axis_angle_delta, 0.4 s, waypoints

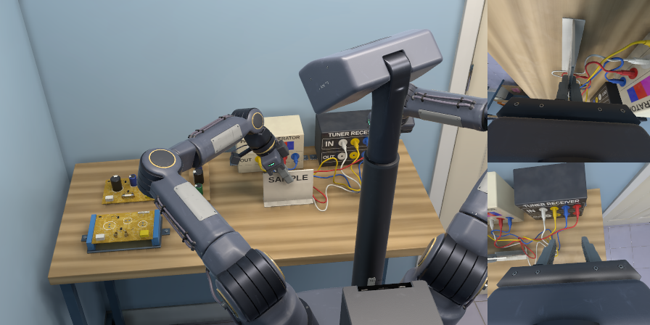R 586 -196 187, 52 0 -85, 0 -100 0, 50. L 565 63 89, 0 -48 -88, 100 0 0, 3. Base. Camera -735 232 1165, 79 -3 -61, -7 -100 -4

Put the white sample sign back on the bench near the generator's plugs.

right position: 0.0 0.0 0.0
left position: 2.3 -2.3 0.0; rotation: -0.11 -0.01 0.99 2.8; gripper: 0.0
base: 0.0 0.0 0.0
